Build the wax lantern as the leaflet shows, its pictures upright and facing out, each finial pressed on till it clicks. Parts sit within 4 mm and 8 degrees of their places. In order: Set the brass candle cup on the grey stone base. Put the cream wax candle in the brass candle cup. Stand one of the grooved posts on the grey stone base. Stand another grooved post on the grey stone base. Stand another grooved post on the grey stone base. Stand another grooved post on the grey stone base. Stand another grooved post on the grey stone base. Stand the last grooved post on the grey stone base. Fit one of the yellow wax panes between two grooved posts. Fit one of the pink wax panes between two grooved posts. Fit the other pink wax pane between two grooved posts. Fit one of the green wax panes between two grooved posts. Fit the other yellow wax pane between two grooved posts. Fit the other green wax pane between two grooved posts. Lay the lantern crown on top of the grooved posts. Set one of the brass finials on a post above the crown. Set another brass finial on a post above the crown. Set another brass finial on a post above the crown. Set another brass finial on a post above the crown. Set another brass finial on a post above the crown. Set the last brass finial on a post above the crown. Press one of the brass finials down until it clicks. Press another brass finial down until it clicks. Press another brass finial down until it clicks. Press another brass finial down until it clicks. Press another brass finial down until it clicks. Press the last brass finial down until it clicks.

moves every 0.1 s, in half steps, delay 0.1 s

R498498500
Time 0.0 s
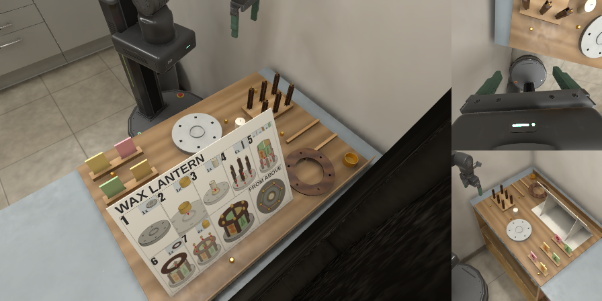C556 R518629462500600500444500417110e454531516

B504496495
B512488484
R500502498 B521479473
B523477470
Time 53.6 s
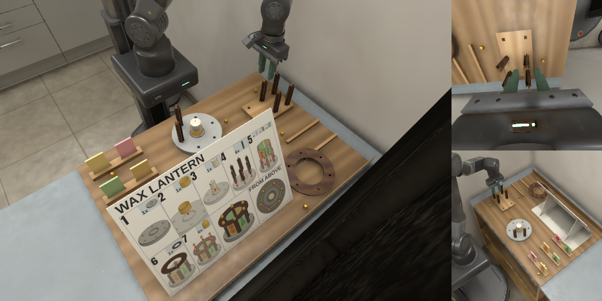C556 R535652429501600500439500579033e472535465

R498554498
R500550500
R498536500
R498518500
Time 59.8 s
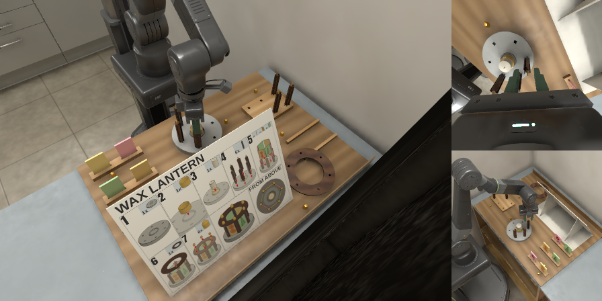C556 R483653379500600500516500401030e457535446

R605486562500476500500
R607490564500476500500
R605490564500476500500
R607492562500476498503
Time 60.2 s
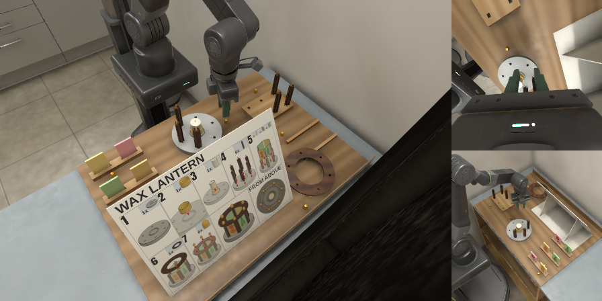C556 R503650390499600500531500405030e462535450

R607492562500474498500
R607490562502474498500
R605490562502476500500
R599492559500478500500
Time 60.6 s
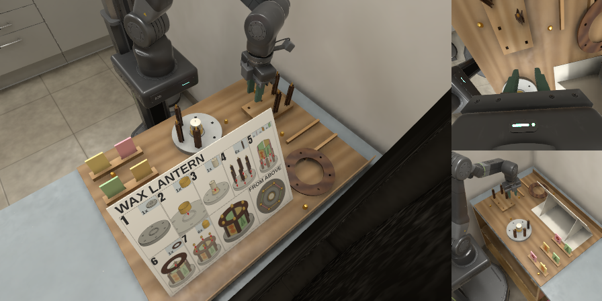C556 R526649404500600500548500412033e471537455

R591498555500480498500
R565508539500486498500
R526520518
R502520502500498498500
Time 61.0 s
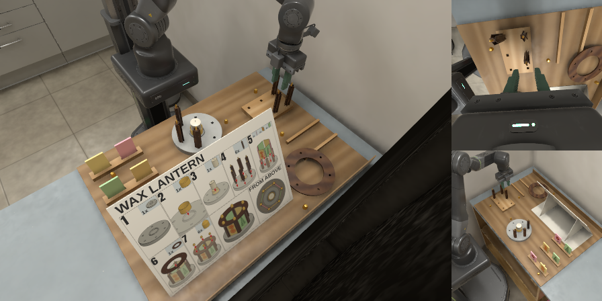C556 R545649415499600499560500420033e480540458

R496510498
hold
hold
R496520500502500500500
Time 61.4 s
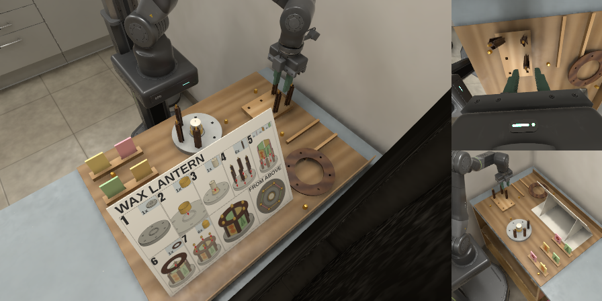C556 R546652415500600499561500421033e482541458

R496544500
R496554500
R496550500
R498534500500500498500
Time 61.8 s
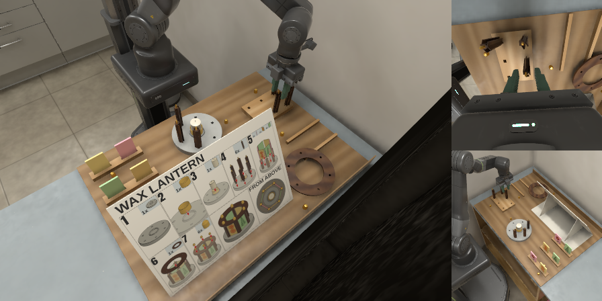C556 R546662415500600500561501421033e487545456

R498518500
hold
hold
R498498502500500500475
hold
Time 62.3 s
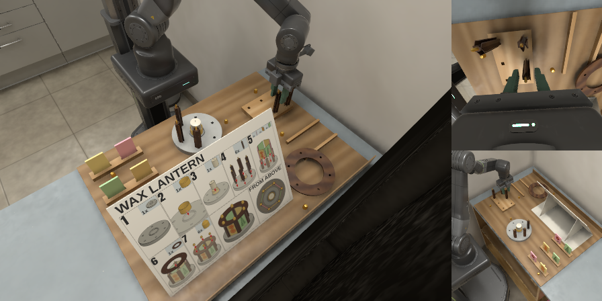C556 R546664415500600500561500421033e488545455

hold
R496498500
hold
hold
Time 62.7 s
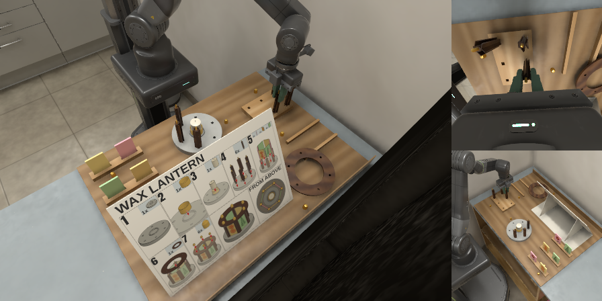C556 R546664415500600500561500421015e488545455

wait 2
R498474500
R492452500500502500500
R454454497500510500500
R414474491500518500500
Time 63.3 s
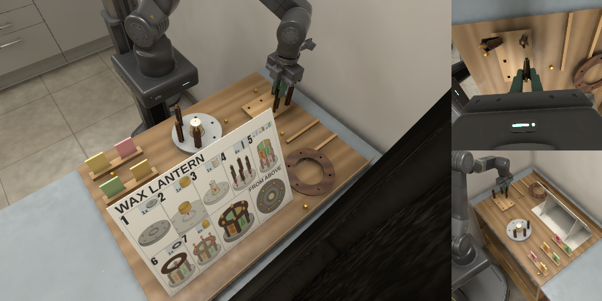C556 R545658415500600500560500420015e485543456

R390486490500522500500
R384490488500524500500
R382492490500524500500
R382492490500524502500
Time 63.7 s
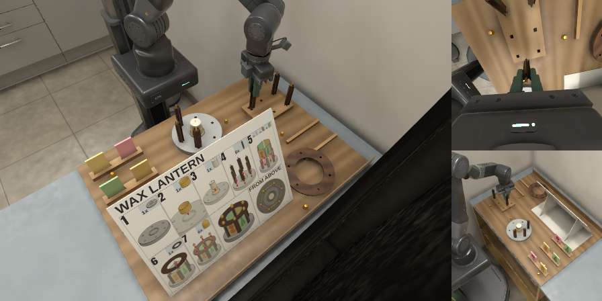C556 R522655412501600501545500411015e471536458

R382492488500526502500
R382494488498526502500
R382494490498524502500
R386494490500524500500
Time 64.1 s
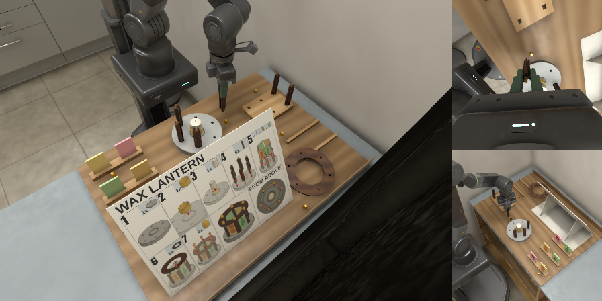C556 R496654410500600500528500404015e456531461

R398496490500522500500
R416502491500518502500
R452514495
R486522498
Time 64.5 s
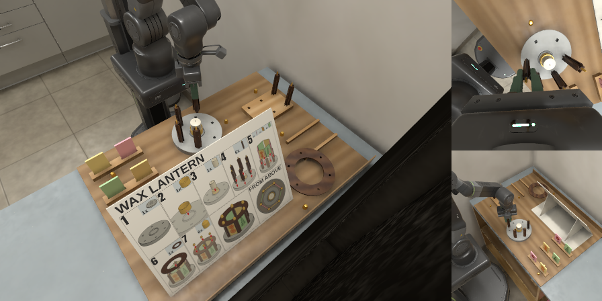C556 R475655408501600500513500401015e445529464

R500516500
hold
hold
hold
hold
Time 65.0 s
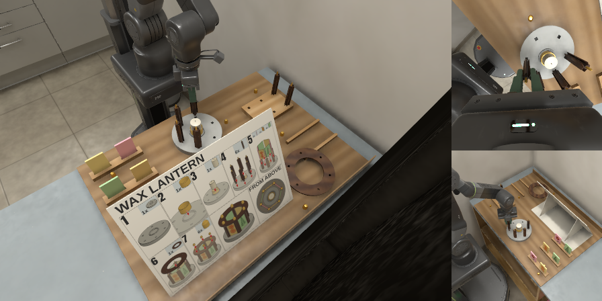C556 R475657408500600500513500401015e447529462

hold
R502500500
hold
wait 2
R500506500
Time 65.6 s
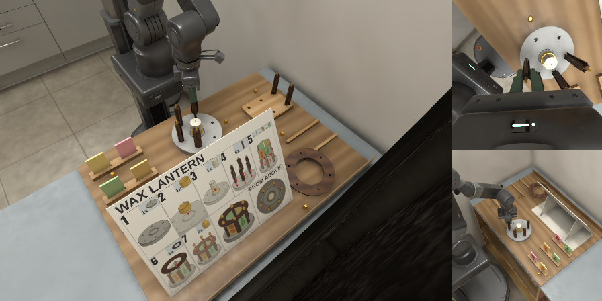C556 R476657408500600500513500401015e447529462

R500512500
R500514500
R500514500
R500516500
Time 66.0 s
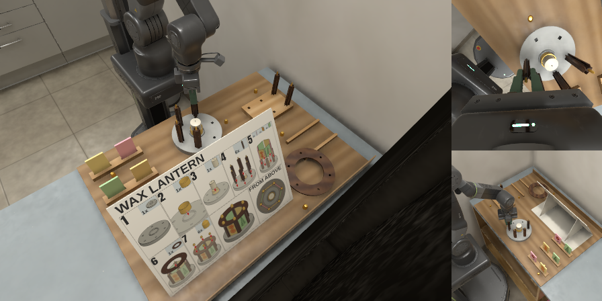C556 R476660408500600500513500401015e448530461

R500516500
R500514500
R500510502
R500506502
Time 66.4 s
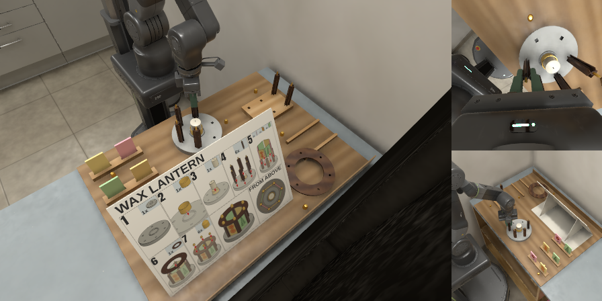C556 R476663408500600500513500401015e451531458

hold
hold
R498500500500502500515
hold
hold
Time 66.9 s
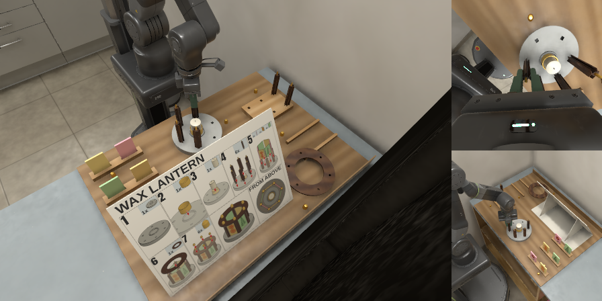C556 R476663408500600500513500401015e451531457

hold
hold
hold
R500494502
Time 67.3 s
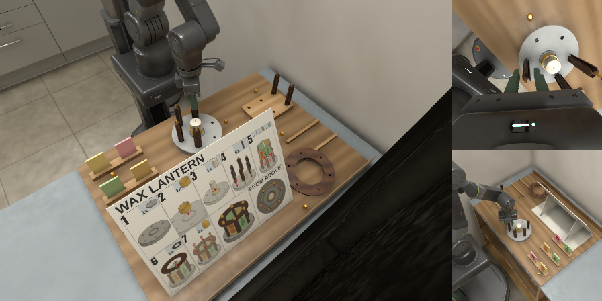C556 R476664408500600500513500401030e451531457

R500460502
R508430504500498500500
R544440519500490500500
R587468537500482500503
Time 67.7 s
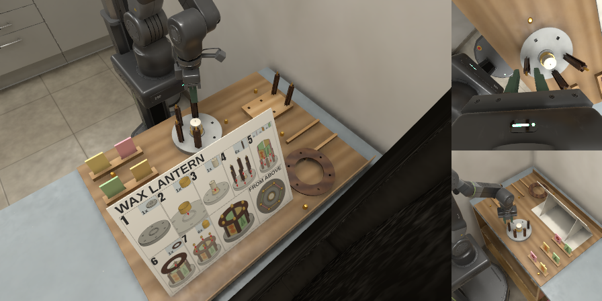C556 R477654408500600500514500401030e446529463

R613484546500476500500
R617490550500474500500
R617492552500476500500
R617492552500476498500
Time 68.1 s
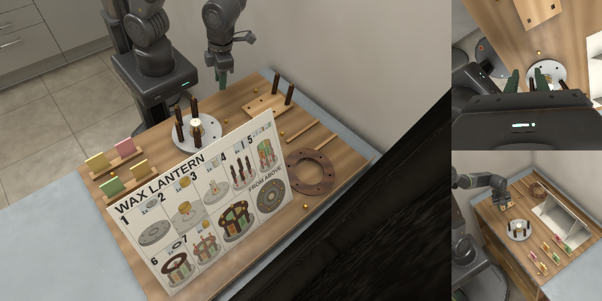C556 R501651418499600500531500405033e451530466

R617492550502476498500
R617492550502474498500
R619492550502474500500
R617492550500476500500
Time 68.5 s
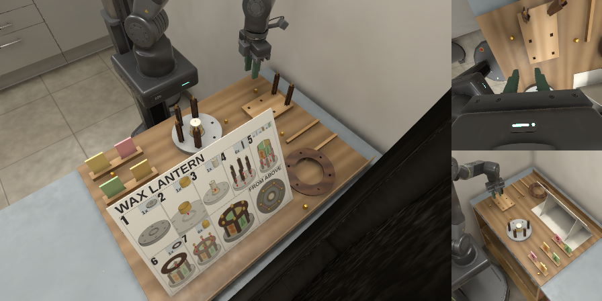C556 R526648429499600500548500412033e462532467

R605496544500478498500
R587502539500482498500
R550516523502490498500
R516524508502496498500
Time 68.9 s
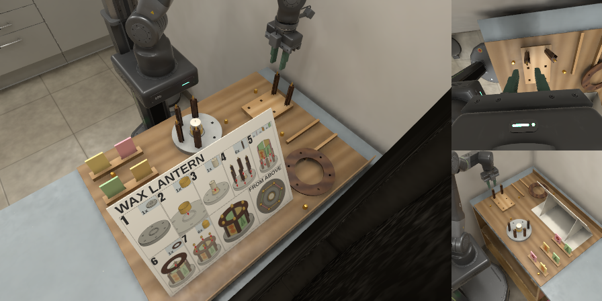C556 R547648438499600499560500420033e476537468

R498516498
hold
R498500500
hold
hold
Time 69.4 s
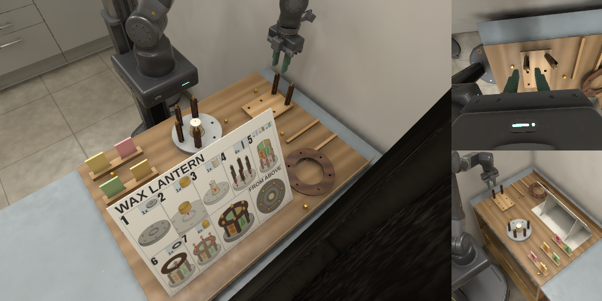C556 R548652438500600500561500420033e479538468

hold
R496498500
R494498500
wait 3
R496520498
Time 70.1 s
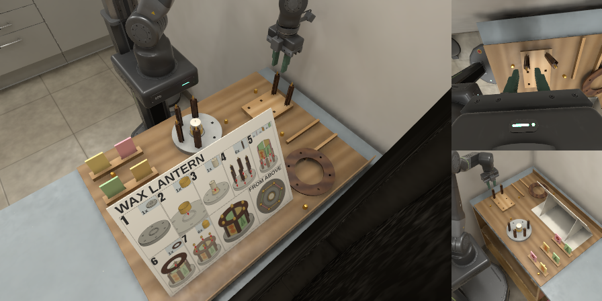C556 R548652438500600500561500420033e479538468

R496544498
R498554498
R498550500
R496534500
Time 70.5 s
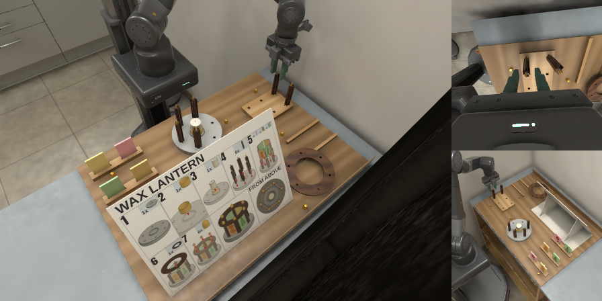C556 R547661438500600500561500420033e483540467

R496518500
R498506500
hold
hold
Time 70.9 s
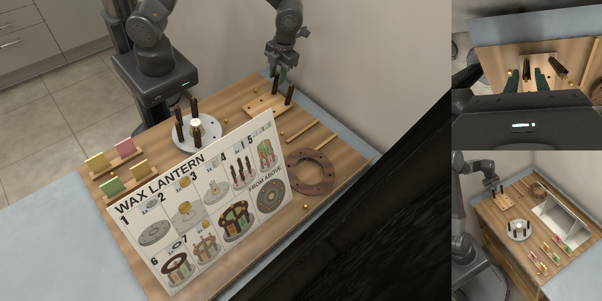C556 R547665438500600500561500420033e486542467

R498498500500500500475
hold
hold
hold
hold
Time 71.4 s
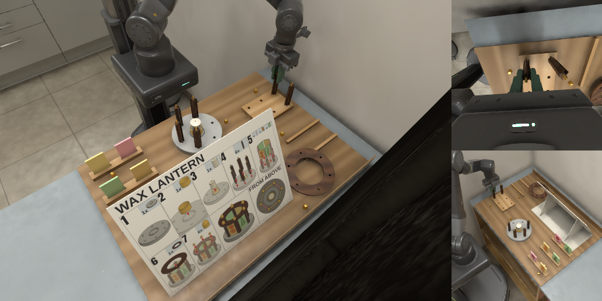C556 R547665438500600500561500420015e486542467

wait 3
R498472500
R492450496500506500500
R468456472500540500500
R441476447500576500500
R427488431500596500500
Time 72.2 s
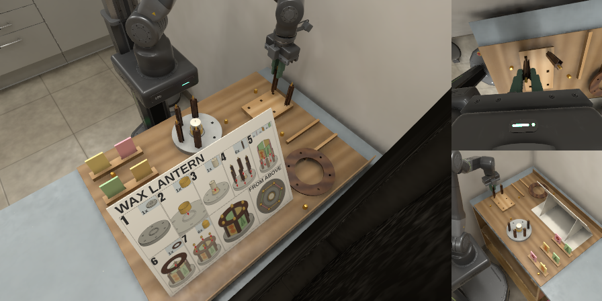C556 R545658436500600500551500414015e481539466

R421492429500602500500
R421494429498604500500
R421494429498604502500
R421494429500604502500
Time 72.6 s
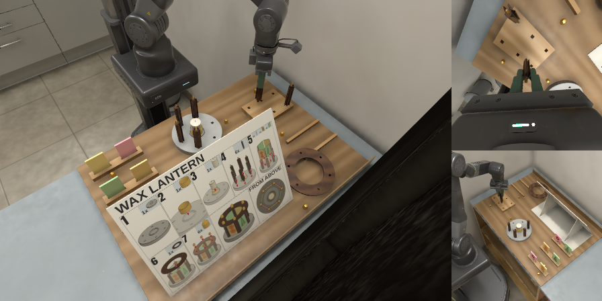C556 R529656421501600500479500402015e472536461

R423494427500606500500
R421494429500606500500
R421494429500604502500
R423494429498604502500
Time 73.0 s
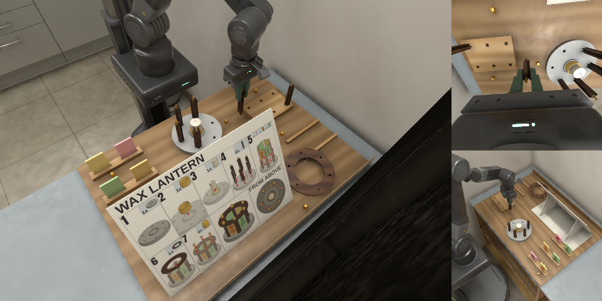C556 R512655405500600501415501447015e465535456

R425494429498602500500
R431498437498594500500
R441504447500578500500
R466514471500546502500
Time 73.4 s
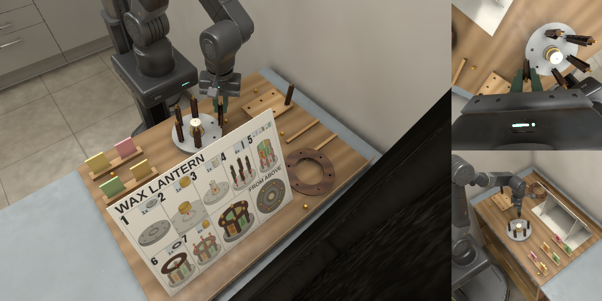C556 R496654390500600500402500519015e460535450

R488520492
R500514502
hold
hold
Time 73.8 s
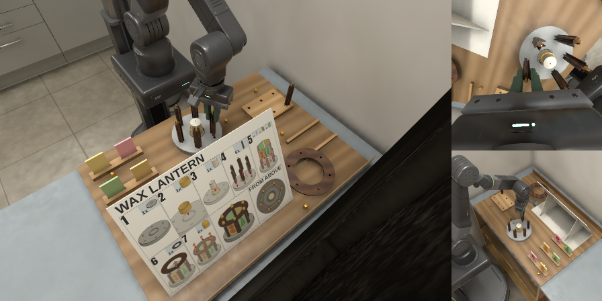C556 R492657386499600500408499538015e460536446

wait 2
R500500502
hold
R500500502
hold
R500498502
hold
R500502502
R498508502498500498500
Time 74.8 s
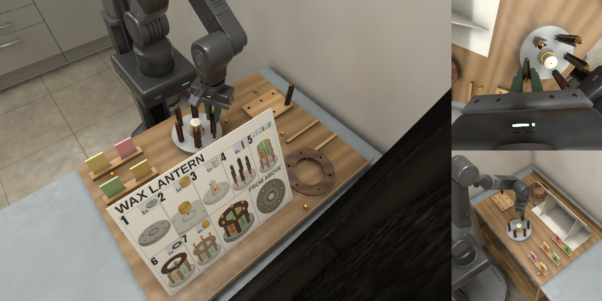C556 R492657386500600500407499538015e461536446

R498512502
R498514502498500500500
R500514502
R500514502
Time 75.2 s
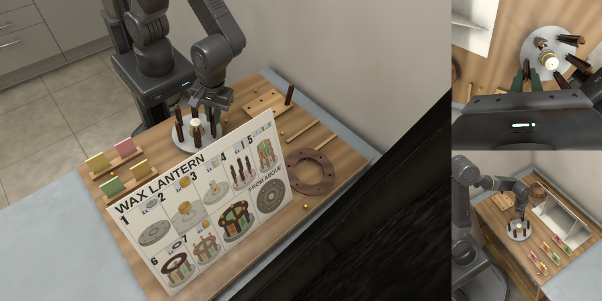C556 R492660386500600499407500538015e461536445

R500514502
R498514502
R498508502
hold
